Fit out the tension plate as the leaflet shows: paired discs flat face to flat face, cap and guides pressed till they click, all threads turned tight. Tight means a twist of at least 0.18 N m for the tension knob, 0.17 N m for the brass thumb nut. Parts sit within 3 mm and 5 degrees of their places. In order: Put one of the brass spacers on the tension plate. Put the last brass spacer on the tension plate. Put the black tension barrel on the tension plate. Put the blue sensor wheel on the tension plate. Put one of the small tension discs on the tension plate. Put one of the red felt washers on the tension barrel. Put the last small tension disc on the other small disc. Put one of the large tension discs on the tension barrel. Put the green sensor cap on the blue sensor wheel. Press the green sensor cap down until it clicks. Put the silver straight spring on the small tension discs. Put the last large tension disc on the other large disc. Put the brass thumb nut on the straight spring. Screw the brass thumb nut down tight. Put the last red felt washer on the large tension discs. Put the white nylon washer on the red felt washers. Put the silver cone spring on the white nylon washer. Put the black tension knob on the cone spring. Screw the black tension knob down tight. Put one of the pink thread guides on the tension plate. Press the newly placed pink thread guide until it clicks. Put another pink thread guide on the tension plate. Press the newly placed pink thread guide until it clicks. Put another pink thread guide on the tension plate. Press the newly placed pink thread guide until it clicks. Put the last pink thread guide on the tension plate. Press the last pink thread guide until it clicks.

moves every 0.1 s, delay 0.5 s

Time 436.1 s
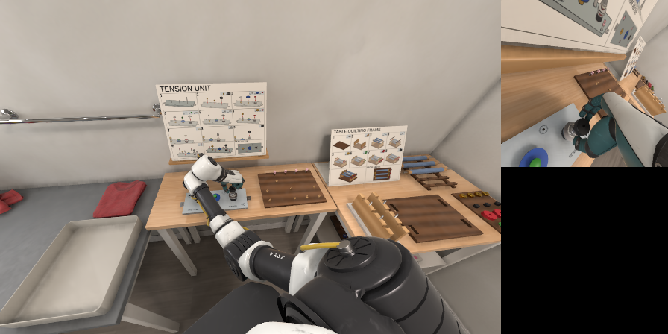C542 R480649374500600500583500556037t515521624i524572625m506572625r490541560l479539555e496620292 E463541

R500498499501452500500
R500498499501451500500
R499498499500451500500l500500501
R499498499500451501500
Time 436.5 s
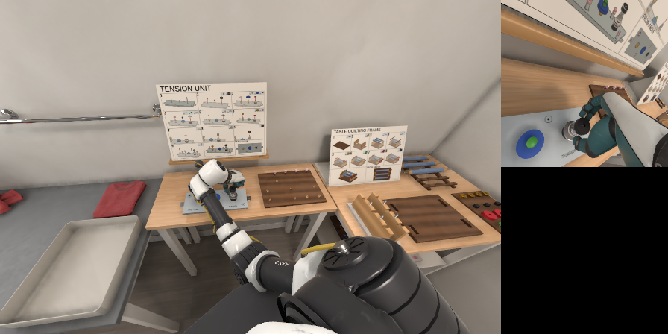C542 R480649374500600499540501592037t515521624i524572625m506572625r490540565l478539558e505627285 E463541

R500498499500452501500
R500498499500451501500
R499497499499451501500
R500497499499451500500
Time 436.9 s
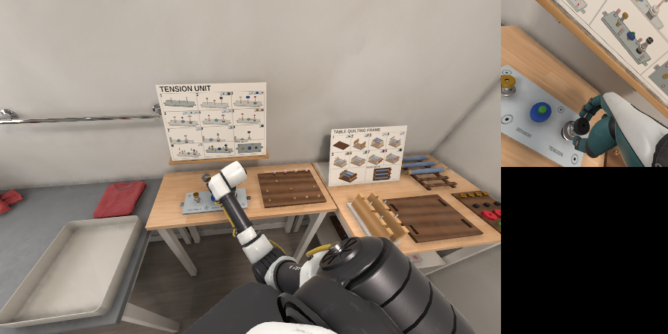C542 R479649374501600500469500595037t515521624i524572625m506572625r490540566l479539559e520631286 E463541

R500498499499451500500
R500498499499462501500t500505500i500495500m500495500
R500497499500481501500
Rt500505500i500495500m500495500
